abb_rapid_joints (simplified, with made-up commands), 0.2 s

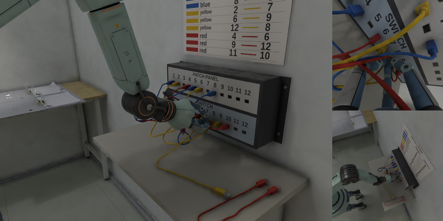R joints 2 41 115 -1 -48 62, 643 -22 120, 90 -2 -43, 19 -88 44, 1, tips 0 -11 147, 4 2 147, -9 5 147. Torso joints 284. Base. Camera 126 -531 414, 55 76 -34, 80 -59 -3
MoveAbsJ [2.1,41.3,115.0,-0.9,-48.2,61.6], v10, fine, tool0;
g_MoveTo 0.8;
Set_thumb [0.0,-10.8,146.6];
Set_index [3.7,1.8,147.0];
Set_middle [-8.9,5.1,146.8];
Set_torso [283.7];
Set_base [0.0,0.0,0.0];

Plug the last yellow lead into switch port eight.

MoveAbsJ [2.1,41.5,114.0,-0.9,-47.3,61.6], v20, fine, tool0;
g_MoveTo 0.0;
Set_thumb [0.0,-5.4,144.3];
Set_index [-2.7,-1.4,142.9];
Set_middle [-0.4,0.8,142.2];
Set_base [0.1,0.0,0.0];
